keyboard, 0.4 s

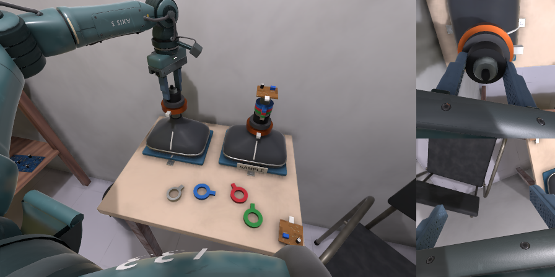R 435 64 133, 0 100 0, -92 0 39, 110. L -110 308 528, -1 100 0, -52 0 -86, 48. Base. Head 23 44. Camera 537, 0 69 72, 100 0 0

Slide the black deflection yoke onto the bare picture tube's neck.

L> f42 x10
